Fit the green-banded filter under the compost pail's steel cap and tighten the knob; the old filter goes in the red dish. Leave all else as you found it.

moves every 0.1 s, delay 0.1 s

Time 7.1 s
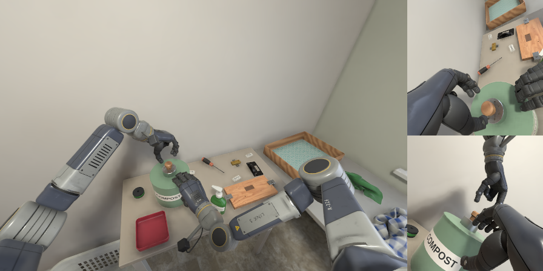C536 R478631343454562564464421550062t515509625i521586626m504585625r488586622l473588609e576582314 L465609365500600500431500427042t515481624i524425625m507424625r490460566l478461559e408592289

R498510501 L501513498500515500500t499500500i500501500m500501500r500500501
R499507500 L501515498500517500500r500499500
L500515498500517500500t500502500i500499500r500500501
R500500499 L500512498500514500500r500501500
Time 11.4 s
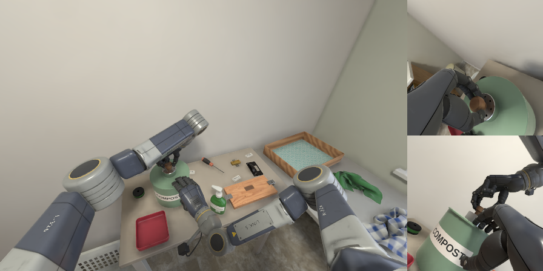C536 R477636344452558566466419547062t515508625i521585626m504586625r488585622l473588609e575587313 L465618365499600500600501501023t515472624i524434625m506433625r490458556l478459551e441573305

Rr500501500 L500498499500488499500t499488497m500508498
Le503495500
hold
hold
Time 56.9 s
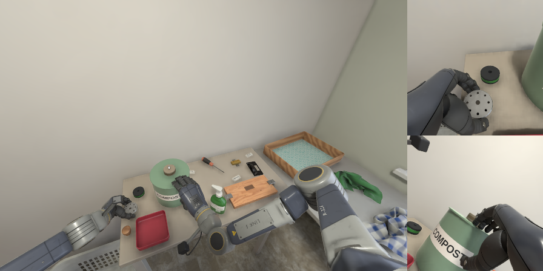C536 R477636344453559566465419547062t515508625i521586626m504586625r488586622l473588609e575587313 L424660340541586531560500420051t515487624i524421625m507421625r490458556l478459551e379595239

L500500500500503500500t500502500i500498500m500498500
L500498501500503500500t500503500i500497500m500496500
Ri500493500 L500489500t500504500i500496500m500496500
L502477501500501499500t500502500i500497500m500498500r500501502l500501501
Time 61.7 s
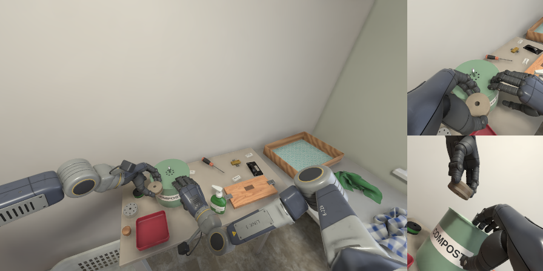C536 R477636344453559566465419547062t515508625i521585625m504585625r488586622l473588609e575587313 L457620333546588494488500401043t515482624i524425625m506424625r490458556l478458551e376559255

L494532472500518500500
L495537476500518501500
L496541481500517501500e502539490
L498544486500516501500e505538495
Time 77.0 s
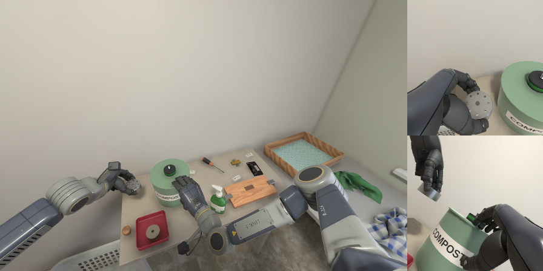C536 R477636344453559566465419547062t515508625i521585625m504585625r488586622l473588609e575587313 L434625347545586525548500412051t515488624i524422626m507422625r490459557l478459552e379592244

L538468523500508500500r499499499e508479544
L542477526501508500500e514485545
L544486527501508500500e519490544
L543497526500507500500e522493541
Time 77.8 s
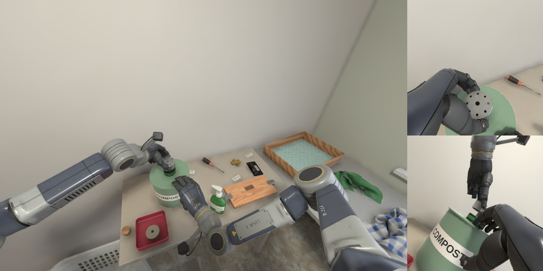C536 R476636344453559566465419547062t515508625i521585625m504585625r488586622l473588609e575587313 L465616365549586516530501405051t515488624i524422626m507422625r490458556l478458551e390582277

L499505499500500500500
hold
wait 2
L499501500
L499503499
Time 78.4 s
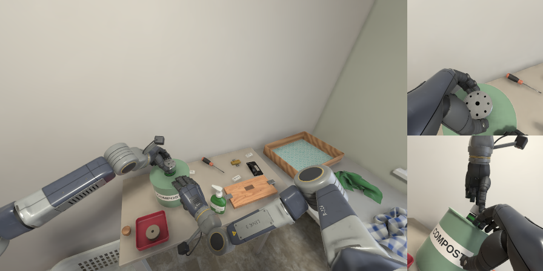C536 R477636344453559566465419547062t515508625i521585625m504585625r488586622l473588609e575587313 L465619365549586516530501405051t515488624i524422626m507422625r490458556l478458551e391584277

L499505499500500501500
L499505499
L500505500
L500504500
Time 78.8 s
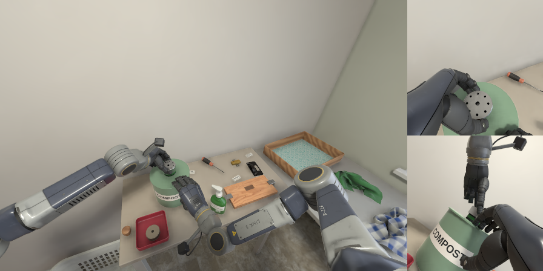C536 R477636344453559566465419547062t515508625i521585625m504585625r488586622l473588609e575587313 L464621364548586516530501405051t515488624i524422626m507422625r490458556l478458551e391586276

L500505500
L500505500
L500505500
L500505500e499500499
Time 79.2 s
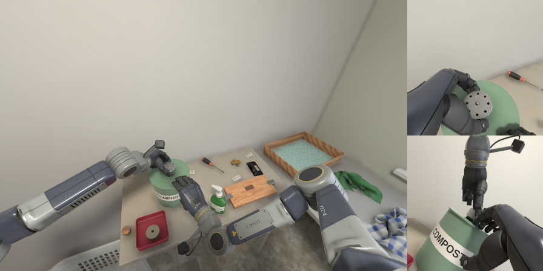C536 R477636344453559566465419547062t515508625i521585625m504585625r488586622l473588609e575587313 L464623365548586516530501405051t515488624i524422626m507422625r490458556l478458551e391587276

L500505499e499500499
L500504499e500501499
hold
L500502500
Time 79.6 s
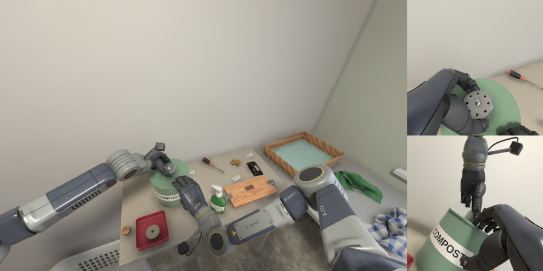C536 R477636344453559566465419547062t515508625i521585625m504585625r488586622l473588609e575587313 L464625364548586516530501405051t515488624i524422626m507421625r490458556l478458551e391587276

hold
hold
hold
L500503500
L500504500
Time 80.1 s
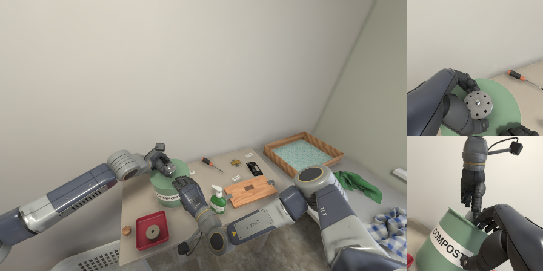C536 R477636344453559566465419547062t515508625i521585625m504585625r488586622l473588609e575588313 L464625365548586516530501405051t515488624i524422626m507422625r490458556l478458551e391587276

hold
hold
L501503500
hold
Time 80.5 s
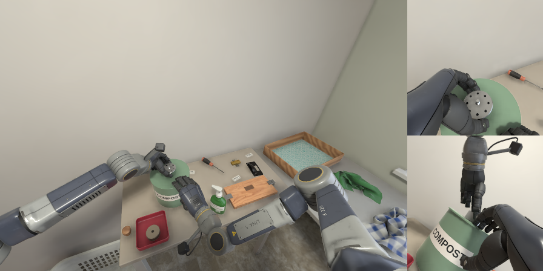C536 R477636344453559566465419547062t515508625i521585625m504585625r488586622l473588609e575588313 L464625365548586517530501405051t516488624i524422626m507422625r490458556l478458551e391588276

hold
L501502500500499500500t500483498i499508499m499509498
L501501500500497500500t500494500i500503500m500503500
L501501500500496500500t500501500i500499500m500499500
L501501500500497500500t500502500i500498500m500498500
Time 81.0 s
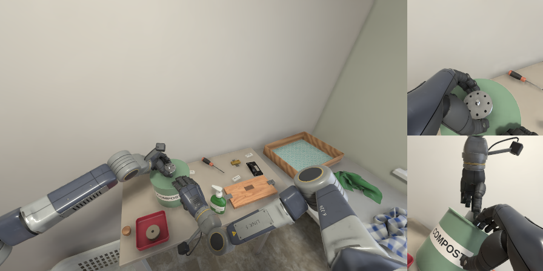C536 R477636344453559566465419547062t515508625i521585625m504585625r488586622l473588609e575588313 L464625365548586518533502406053t515489624i524422626m507421626r490458556l478458551e392588276

L501500499500498500500t500503500i500497500m500497500
Lt500504500i500496500m500496500
Lt500504500i500494500m500494500r500500503l500501504
Lt500501500r500501504l500501503
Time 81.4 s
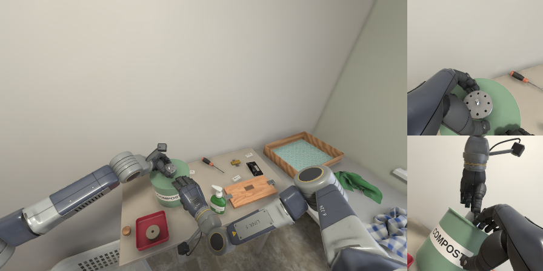C536 R477636344453559566465419547062t515508625i521585625m504585625r488586622l473588609e575587313 L464625365547586519535502406059t515492624i524418626m507418626r490458556l478458551e392589276

L500498500r500502507l501502506
Rm501486498 L500488500l501501503
L499478498499500501500t500495500i499503500m500505500r500501505l501501505e497485504
L492476489498499503500t500488500i499511500m500512500e493481500
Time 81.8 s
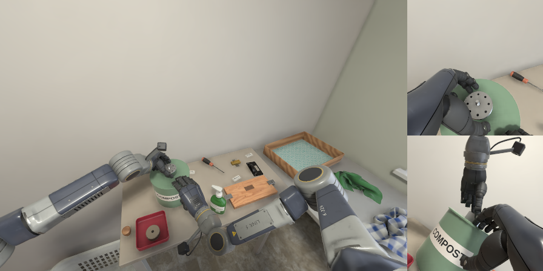C536 R477636344453559566465419547062t515508625i521585625m504585625r488586622l473588609e575588313 L464623365547586519535502406064t515493624i524414626m507413626r490460563l478461556e392588276

L484479478497497506500t500488500i500511500m500512500e487481492
Rm500485498 L476494468495496508500t500498500i500500499m500501500e485486485
L471511462494495510500t500491499i500503499m500504499r500500499l500500499e484493479
L470520461494494510500t500501500i500501500m500501500r500500501l501500500e485497477
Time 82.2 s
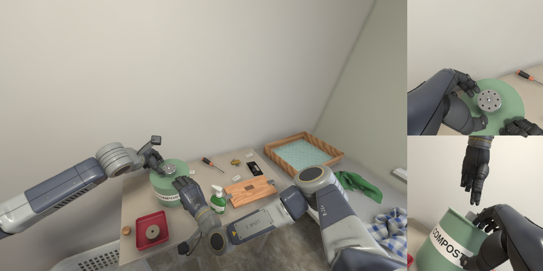C536 R477636344453559566466419547062t515508625i521585625m504586625r488586622l473588609e575587313 L456616354537591516540500408046t515484625i524422625m507423626r490460566l479461559e385580270

R500510499i499493500 L471523462494494511500t500493499i500507500m500506499r500500499l500500499e487499478
L472526463494495511500t499500500i500502500m500501500r500500501l500500501e489499479
Rm500485498 L473528464493495511500t500494499i500502500m500503499r500499500l501500500
L475531466493495511500t500502500m500499500r500500501l500500501
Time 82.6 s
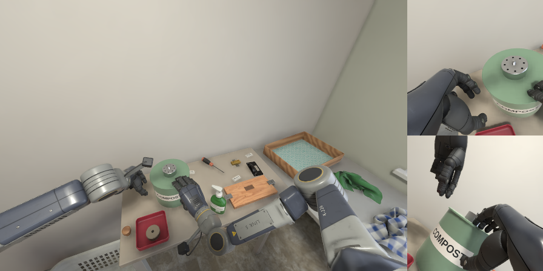C536 R477636344453559566466419547062t515508625i521586625m504586625r488586622l473588609e575588313 L444626339523597512547500412036t515479624i524427625m507427625r490460565l478461559e381579263

Ri500492500 L477534469494494511500
L478537471494494511500t500503501e498506491
L481538475494495510500e499507494
L488533484496497507500l501500500e501510497
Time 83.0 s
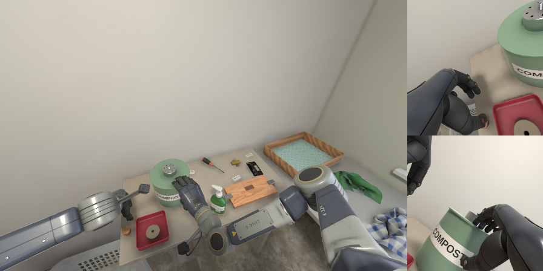C536 R477636344453559566465419547062t515508625i521586625m504586625r488586622l473588609e575588313 L433640325506600504554500416038t515480624i524427625m507427625r490460566l478461560e379582257

L494524492e502509498
L498513497499500501500i500499500
hold
hold
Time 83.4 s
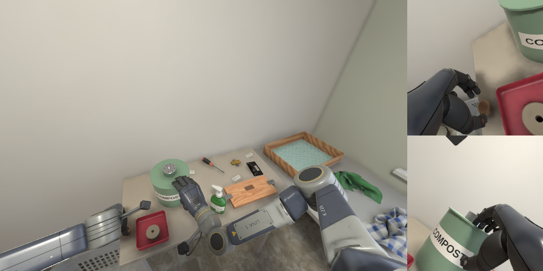C536 R477636344453559566466419547062t515508625i521586625m504586625r488586622l473588609e575588313 L429651320500600500557500418038t515480625i524427625m507427625r490460566l479461560e379585255

hold
L501507500
Ri500491499 L500514500t500495500i500504500m500504500
Rm501484498 L500516500500499500500t500494500i500511500m500510500
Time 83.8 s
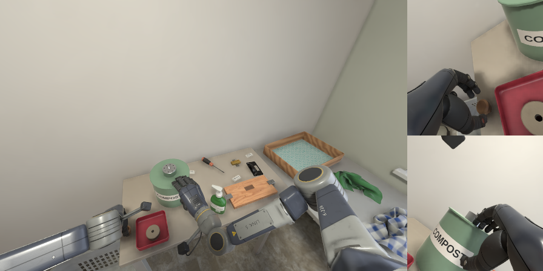C536 R477636344453559566466419547062t515508625i521586625m504586625r488586622l473588609e575588313 L429654320500600500556500417038t515480625i524426625m507427625r490460566l479461560e379586255

L499514500t500494500
L500509500t500495500i500505500m500505500
Ri500492500m500484498 Lt500496499m500500499
Lt501487496i499503498m500504498r500499498l500500498
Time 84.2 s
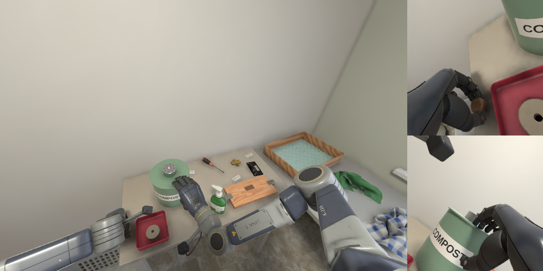C536 R477636344453558566466419547062t515508625i521585625m504586625r488586622l473588609e575588313 L429658320500600500557500418025t515475625i524435626m507434625r490460566l479461560e380589255

Lt501480494i499508497m499508497r500500497
Lt502479494i499510497m499510497r500500497l501500497
Lm499511496r500500497
L501498500r500500497l501499497
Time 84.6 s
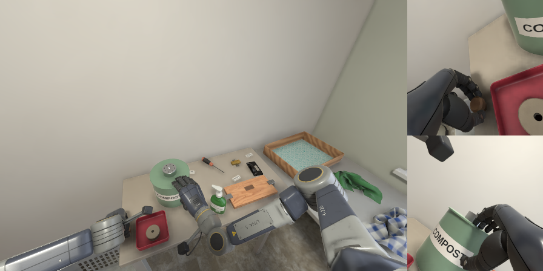C536 R477636344453558566466419547062t515508625i521585625m504586625r488586622l473588609e575588313 L429658320500600500557500418023t515472624i524436625m506434625r490460563l479461557e380589255

L501488501r500500497e499492504
Ri500491501 L503477503500498500500r500500497l500500498e500489509
L508469511500491500500t501480494r500499497l500500498e506494521
L514465518500486500500e516499535
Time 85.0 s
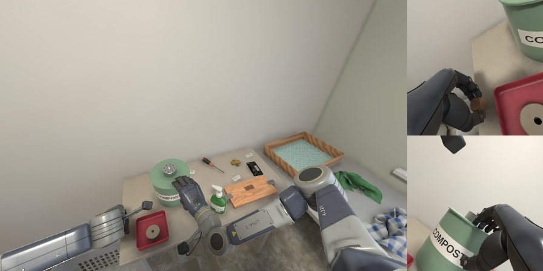C536 R477636344453558566466419547062t515508625i521586626m504586625r488586622l473588609e575588313 L430652321500600500560500420022t515473624i524436625m506434625r490460560l479460554e380587256

L518466522500483501500r500499497l500499498e523501543
L519469523500482501500e527500544
Rm500483498 L519471523499481500500e529493543
L519471523500481500500r500499499l500499499e529479542
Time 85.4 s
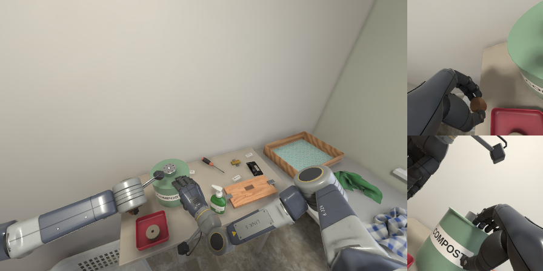C536 R476636344453558566466419547062t515508625i521586626m504586625r488586622l473588609e575587313 L437637330500600500578500438022t515473624i524436625m506434625r490459557l478459552e389586273

Ri500491500 L519470523500482501500e530469540
Ri500491499 L519470523500482501500e532465536
L519471523500482500500r499498499e532463530
L519471523500482500500e534462526
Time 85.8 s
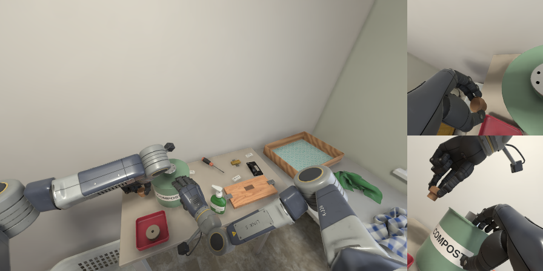C536 R476636344453558566466419547062t515508625i521585625m504586626r488586622l473588609e575588313 L446623342499600499594501466022t515473624i524436625m506434625r490458556l478458551e406571293

Rm501483497 L519474524500482500500e538464522
L520477525500482500500e541471519
L521481527500481500500e546474516
L522486527500482500500e551479514
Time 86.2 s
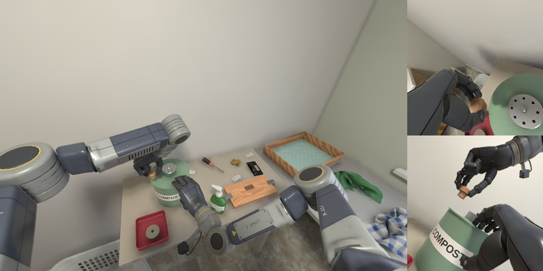C536 R476636344453559566466419547061t515508625i521585625m505585625r488586622l473588609e575588313 L454613351499600499599501490022t515473624i524436625m506434625r490457556l478458551e418560300

L521492527501483500500e552488510
Ri499491500 L519495526501484500500e555498508
L515502521501488500500e548507505
Rm500484498 L509511513501493500500
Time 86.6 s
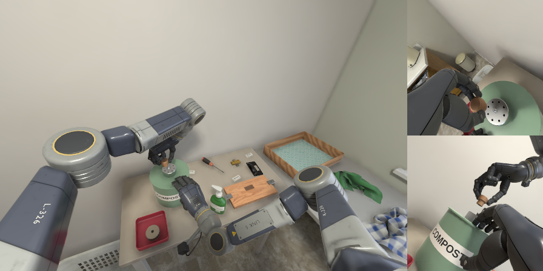C536 R476636344453558566466419547062t515508625i521585625m505585625r488586622l473588609e575588313 L464610363499600499599501516022t515473624i524436625m506434625r490457556l478458551e446555306

L503512506501496500500
L500506502
Ri499492500
hold
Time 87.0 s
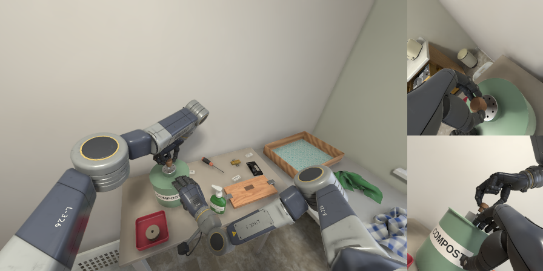C536 R476636344453558566466419547062t515508625i521585625m504585625r488586622l473588609e575587313 L465613365499600499598501520022t515473624i524436625m506434625r490457556l478458551e451557306

hold
Rm500484497
hold
L498501499
Ri500491500
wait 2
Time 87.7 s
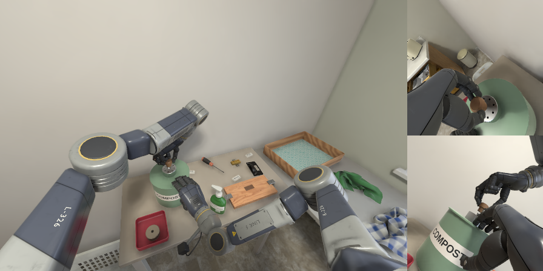C536 R476636344452558566466419547062t515508625i521585625m504585625r488586622l473588609e575587313 L465614365499600500598501520022t515473624i524436625m506434625r490457556l478458551e450557306

L499500500499500500500
L498501500
L498503499498500500500
Ri501492500 L498504499
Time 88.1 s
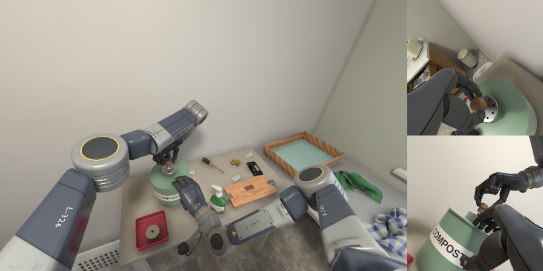C536 R476636344452558566466419547062t515508625i521585625m504585625r488586622l473588609e575587313 L465614365499600498598501520022t515473624i524436625m506434625r490457556l478458551e451558306

L499504499
Rm500484498 L499504500
L499505500
L499505499
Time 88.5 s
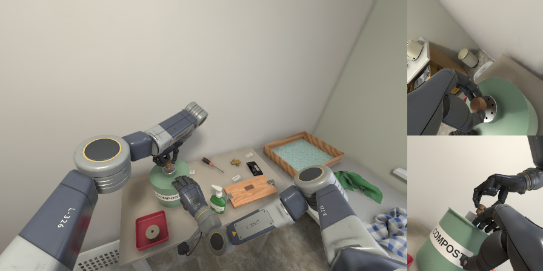C536 R476636344452558566466419547062t515508625i521585625m504585625r488586622l473588609e575587313 L465616365499600497598501520022t515472624i524436625m506434625r490457556l478458551e451559306

L499504499
hold
hold
L499500500
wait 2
Ri499492500
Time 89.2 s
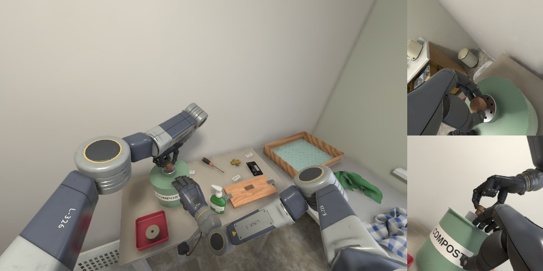C536 R476636344452558566466419547062t515508625i521585625m504586625r488586622l473588609e575587313 L465617365499600497598501520022t515473624i524436625m506434625r490457556l478458551e451559306

Ri499492499 L499501499500502500500t501483495i498508498m501509497
L499501500500514500500t501486496i498507498m501508497
L500502500500528500500t500488497i498506499m500506498
L500503499500540500500t500490497i499505498e458486496
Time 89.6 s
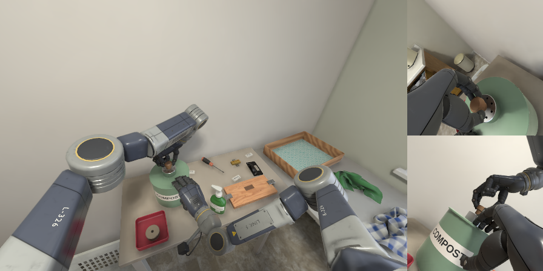C536 R476636344452558566466419547062t515508625i521585625m504586625r488586622l473588609e575587313 L464617365499600497600501505023t515473624i524436625m507434625r490457556l478458551e448559306

Ri500492500m501483498 L500502499500547499500t501490498i499504499
L500503498500551499500m500505498e452484489
L500502498499552500500t501487497i499505499m500506498
L500502498499552500500t501486497i499506499m500507498e452491481
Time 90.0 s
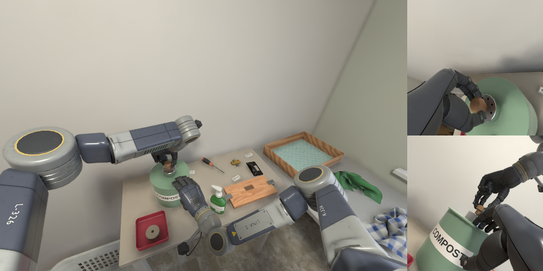C536 R476636344453558566466419547062t515508625i521585625m504586625r488586622l473588609e575588313 L465617365497600499573501432023t516473624i523436625m506434625r490457556l478458551e423551301

L500503498499551499500t500486497
L499503498500551499500i499506498e454501476
Ri500491501 L499503498500551500500t499489497m500506498
L499502498500546500500t499490497i499505498m500505498e469506480
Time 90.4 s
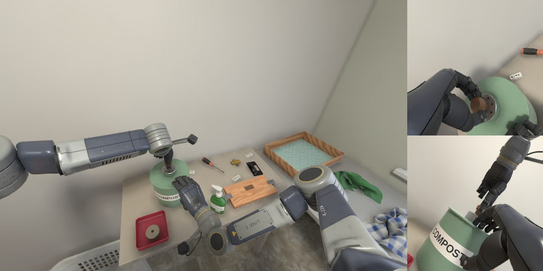C536 R476636344453558566466419547062t515508625i521585625m504586625r488586622l473588609e575588313 L465617365498600500514501401023t516473624i523435625m506434625r490457556l478458551e409549294

L499502498500540499500t499492498i499505499e477507484
L498502499500538499500t499491498i499506499m500507498
L498502499499537500500t500487497i499508498m500509497
Rm500483497 L498502499499536500500
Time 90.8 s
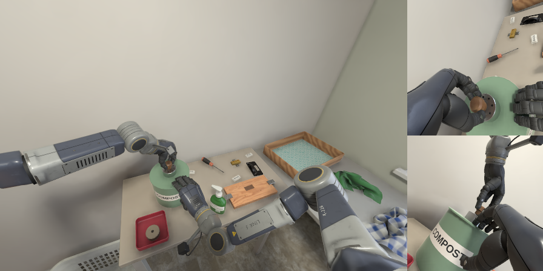C536 R476636344452558566466419547062t515508625i521585626m504586625r488586622l473588609e575588313 L465617364498600502455501411023t515473624i523435625m506434625r490457556l478458551e398554287

Ri500492499 L498502499500535499500
L498502499500535499500t500488497i499507498m500508497e504527504
L498503500499531500500t500492498i499505499m500505498
L498502500498517500500t500498500i500501500m500501500
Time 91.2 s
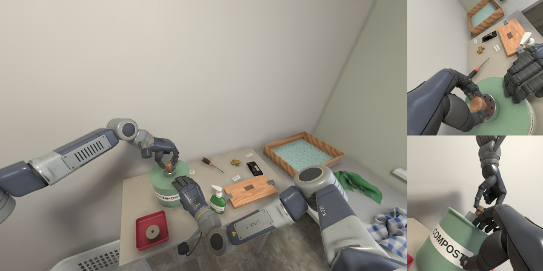C536 R477636344453558566466419547062t515508625i521585625m504585625r488586622l473588609e575588313 L465617364500600502417501445023t515472624i523435625m507434625r490457556l478458551e397566287

L499502500497498500500t500501500i500499500m500499500
L498502500498479500500t500502500i500498500m500498500
L498502500499466500500t500503500i500496500m500497500e490475491
R500509499 L499500500500462500500t500503500m500498500
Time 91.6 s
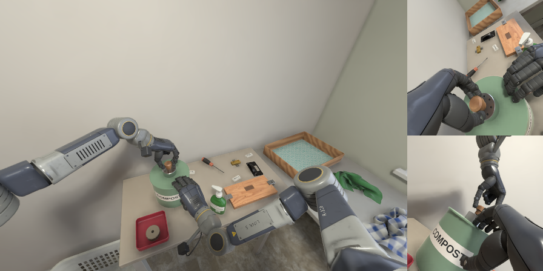C536 R476636344453558566466419547062t515508625i521585625m504585625r488586622l473588609e575588313 L465618364500600500424500435028t515474624i524433625m507430625r490457556l478458551e398567288

L500499501500462500500
Rm500484497 L501499500500462500500
L501500500500461500500
L501500500500459500500
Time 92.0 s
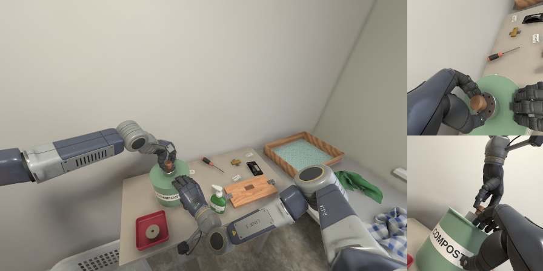C536 R476635344453559566466419547061t515508625i521585625m504585625r488586622l473588609e575587313 L464617364499600499471499404032t515477624i524430625m507429625r490457556l478458551e398551287

Ri500493500 L501500501500456500500
L500499501500451500500
Rm501485498 L500499501500447500500i500499500r500501502l500500503e543499524
L500499500500445501500t500501500r500502506l500501504
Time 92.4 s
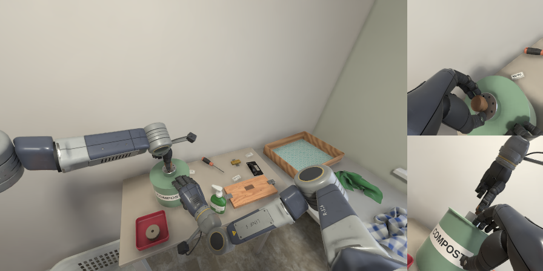C536 R476635344453559566465419547061t515508625i521585625m504585625r488586622l473588609e575587313 L464617364500600499539499408032t515477624i524430625m507429625r490457556l478458551e410546294

L501500500500444501500r500501504l501502506e551510522
Ri500493501m500485498 L501501499500444500500l501502503
L501501499500445500500r500500502l501501503e552519515
L500501499499450500500
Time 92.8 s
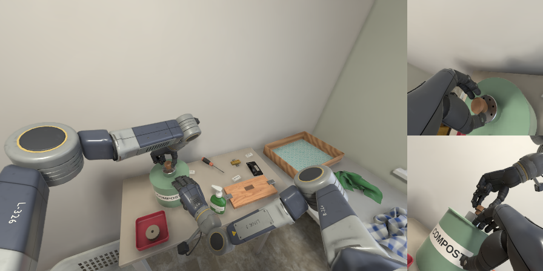C536 R476636344453559566466419547062t515508625i521585626m504585625r488586622l473588609e575587313 L464617365500600500594500467033t514478624i524429625m507429625r490458561l478461557e430550303

L500500499499457500500t501498500i500503500m500502500r500502505l501500503
Ri499493500 L500501499499474500500t501495500i500505500m500505500
L499501499500494500500i500505500l500500501
Ri499493499 L499500500500515500500t500499500i500501500m500501500e485491498
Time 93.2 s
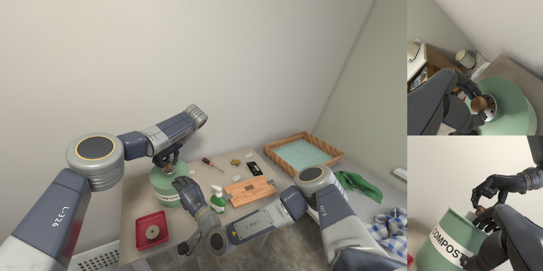C536 R476636344452559566466419547062t515508625i521585626m504585625r488586622l473588609e575587313 L465617364500600499598501517027t515475624i524433626m507432625r490460565l479461560e448557306

Ri500493499 L499500500500532500500t500495499i500503499m500502499l500500499
L498500500500544499500t501487497i499506498m499505498r500500497l501500497
L499500500500551499500t501482495i499509498m499508497e452479488
L499500499500554500500r500500497
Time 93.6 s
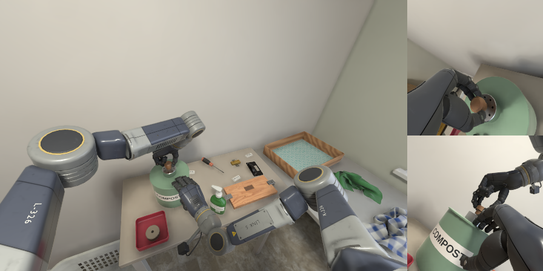C536 R476636344453559566465419547062t515508625i521585625m504585625r488586622l473588609e575588313 L465617365500600500594500466024t516473624i524435625m506434625r490460564l479461558e436552304

L498500499500555500500t500482495i499508498m500508497r500500497l501499498
L498500500500555499500t500483495l501499498e450493478
L499500500500555499500r500500497l500500498
L499500500500552500500t500484496m500507498r500499497l500500498e459504477
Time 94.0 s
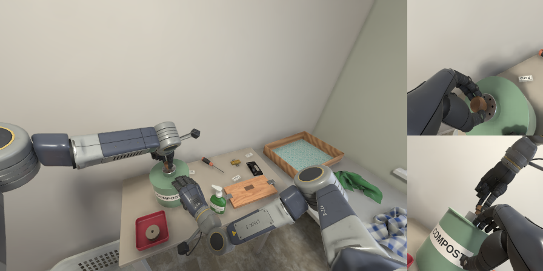C536 R476636344453559566465419547062t515508625i521585625m504585625r488586622l473588609e575587313 L465617364500600499539500408023t516473624i524435625m506434625r490460561l479460555e415546297

Rm500485498 L499500500500546500500t500485496l500500498e470503481
L499500500500542499500t499486496i499507498r500499498l500499498
L499500501500539499500t499488497m500507498r500499498l500499498
Ri500493500 L498500501500537499500i499506498m500506498e485526493
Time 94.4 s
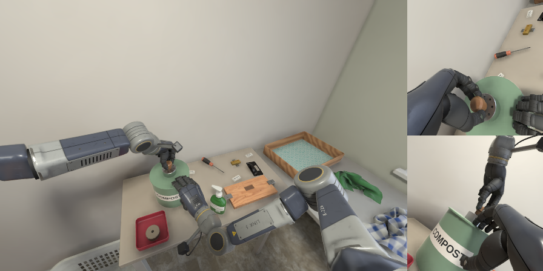C536 R476636344453559566465419547062t515508625i521585625m504585625r488586622l473588609e575587313 L465617364499600500471499404023t515472624i524435625m506434625r490459558l478459553e401549288

L498500501500536499500t500489497r500499499l500499499
Re499501500 L499499501500537499500t500490497r500499499l500499499e499545503
L499500501499540500500e509547509
L499500501499534499500t499488497i499506499r500499499
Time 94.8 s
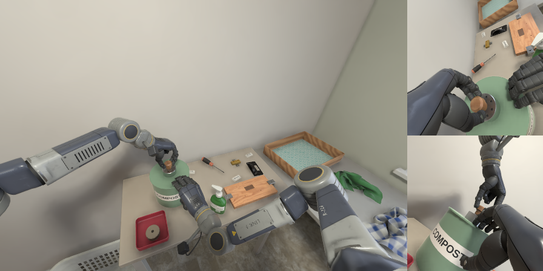C536 R476636344453559566465419547062t515508625i521585625m504585625r488586622l473588609e575587313 L465617364499600500425499434024t516473624i524435625m506434625r490458556l478458551e397563287

R501510499 L500500500500518499500t499486497i499507499
Ri500493501 Lt499485496i499507498m500507498
Lt499487497i499506498m500506498r499499500
Lt500492498i499504499m500504499
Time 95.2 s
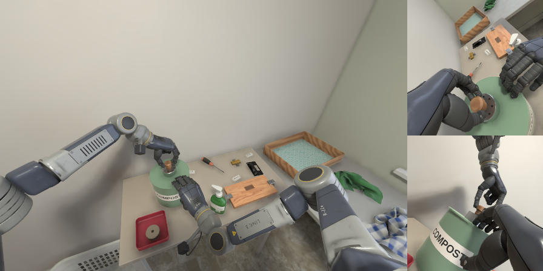C536 R477636344453559566465419547062t515508625i521586626m504586625r488586622l473588609e575587313 L465617364500600500411500454023t515473624i524435625m506434625r490458556l478458551e400571289

Lt500493498i499503499
Ri500492500 Lt500494498m500503499
Li500503499
Ri500492499m500484497 L500500501t500492498i500504499m500504498
Lt500489498i499505499m500505499
Lt500488497m500506498
Ri500492500 Lt500486496i499506498
